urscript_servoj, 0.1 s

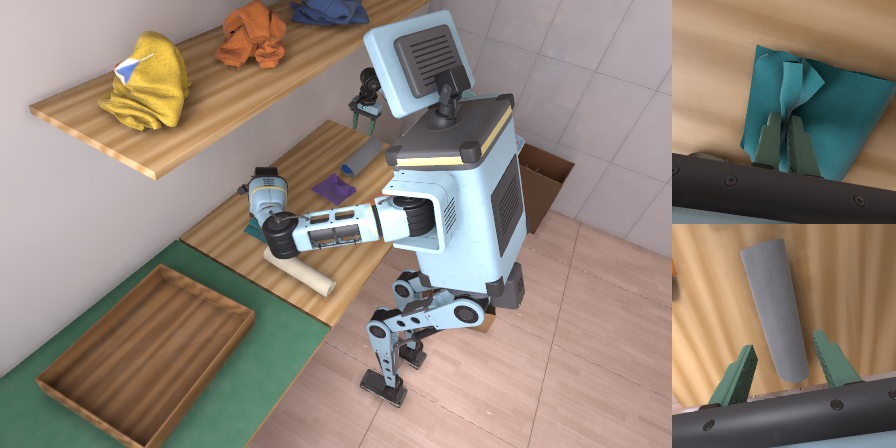R joints 89 56 -55 106 -103 104 134, 491 -328 163, 0 0 -100, 100 1 0, 59. L joints 95 36 -84 85 71 -85 49, 547 225 22, -1 5 -100, 0 -100 -5, 9. Torso joints 397. Base. Camera -139 1115 1149, 31 -65 -69, -85 -51 10
servoj([1.5489, 0.9801, -0.9678, 1.8580, -1.7908, 1.8098, 2.3329]) # right
rq_move(118) # right
servoj([1.6643, 0.6312, -1.4627, 1.4882, 1.2453, -1.4758, 0.8622]) # left
rq_move(234) # left
set_torso([0.397])
set_base([0.000, 0.000, 0.0000])

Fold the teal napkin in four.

servoj([1.6630, 0.6479, -1.4586, 1.4946, 1.2459, -1.4723, 0.8504]) # left
rq_move(204) # left
